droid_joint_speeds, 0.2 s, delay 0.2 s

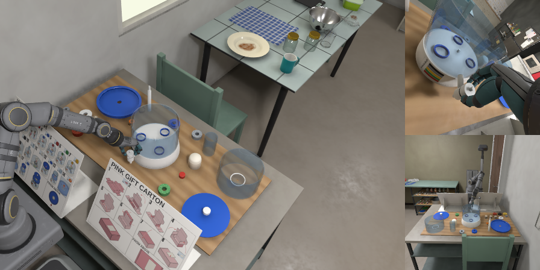R joints -41 50 -44 99 16 16 37, 573 -6 119, 0 0 -100, 81 -58 0, 28, tips 12 18 104, 20 59 105, 5 59 105. Torso joints 578. Base. Camera -45 -706 1317, 57 34 -75, 62 -78 11

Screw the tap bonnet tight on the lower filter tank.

[0.00, 0.00, 0.00, 0.00, 0.00, 0.00, 0.00, 0.90, 0.004, 0.091, -0.020, -0.009, -0.028, -0.014, 0.000, -0.033, -0.014, 0.000, 0.000, 0.000, 0.00]
